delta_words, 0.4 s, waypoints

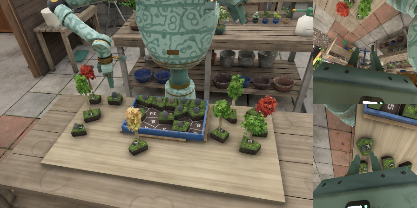R -280 659 1030, 1 100 -1, 17 -1 -99, 30. L 263 332 879, 46 87 19, -39 1 92, 32. Base. Camera 794, -5 62 79, 100 9 0

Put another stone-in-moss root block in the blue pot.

R near 1 tipaway 0 open 10 L right 0 B500500500
